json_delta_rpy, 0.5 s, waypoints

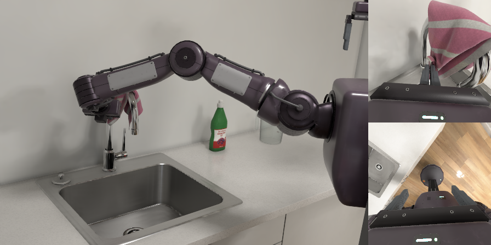R 307 28 1456, 0 0 -100, 0 -100 0, 110. L 360 798 1165, 85 7 -53, 9 -100 0, 2. Camera -983 362 1607, 94 13 -31, 15 -99 5

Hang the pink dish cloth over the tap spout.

{"right": {"position": {"x": 0.0, "y": 0.1, "z": 0.0}, "rotation": {"roll": 0.0, "pitch": 0.1, "yaw": -0.1}}, "left": {"position": {"x": 0.2, "y": -0.2, "z": -0.1}, "rotation": {"roll": 0.1, "pitch": -0.3, "yaw": 0.1}, "grip": 0.41}}
